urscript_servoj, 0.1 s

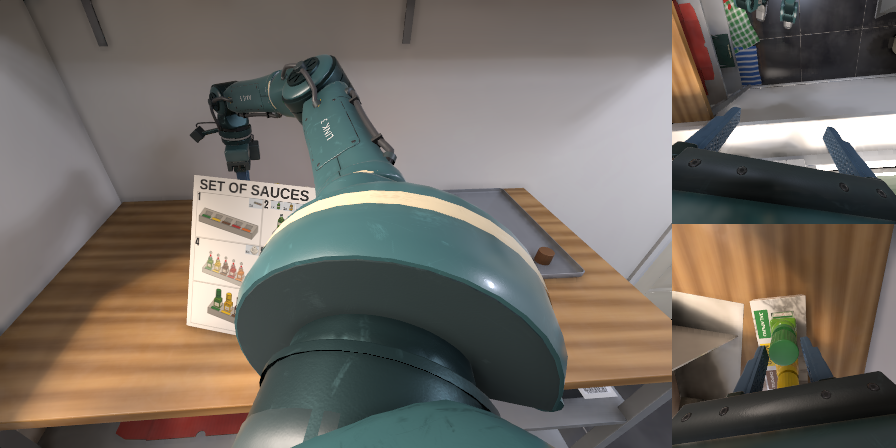R joints -59 115 28 45 -57 76 -56, 426 -671 1022, 1 0 -100, 43 -90 1, 44. L joints 135 35 -114 86 126 -97 46, 459 189 1254, 0 0 -100, 0 100 0, 110. Torso joints 454. Base. Head -76 36. Camera 51 -85 1397, 20 -78 -59, -97 -25 0
servoj([-1.0218, 2.0070, 0.4871, 0.7924, -0.9891, 1.3308, -0.9800]) # right
rq_move(153) # right
servoj([2.3649, 0.6071, -1.9855, 1.5051, 2.1964, -1.6976, 0.8009]) # left
rq_move(0) # left
set_torso([0.454])
set_base([0.000, 0.000, 0.0000])
set_head([-1.3223, 0.6326])

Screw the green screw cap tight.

servoj([-1.0261, 2.0055, 0.4943, 0.7894, -0.9909, 1.3333, -1.0866]) # right
rq_move(192) # right
